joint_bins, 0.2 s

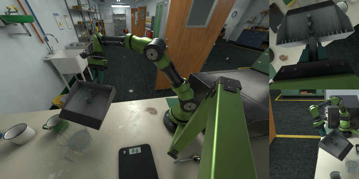R joints -23 36 -19 59 -2 113 40, 469 200 262, -14 39 -91, 94 34 0, 26. Camera 31 431 558, 46 -63 -63, -81 -59 0

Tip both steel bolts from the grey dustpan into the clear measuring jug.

127 128 127 125 125 130 130 0
